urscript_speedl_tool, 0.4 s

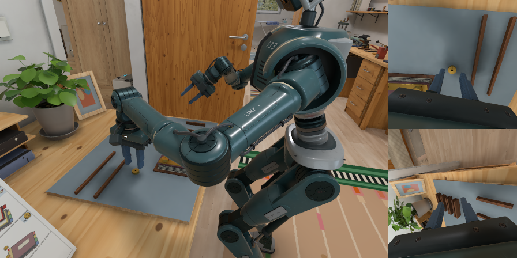R -19 357 936, -70 71 9, 70 70 -8, 40. L -173 428 553, 0 100 0, -92 0 39, 35. Base. Camera 1255, 1 48 88, 100 -3 0

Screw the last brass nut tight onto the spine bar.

speedl(in_tool([0.000, 0.000, 0.000, 0.00, 0.00, 0.00]), a=5) # right
rq_move(162) # right
speedl(in_tool([0.001, 0.000, 0.054, 0.00, 0.00, 0.00]), a=5) # left
rq_move(173) # left
set_base([0.000, 0.000, 0.000])
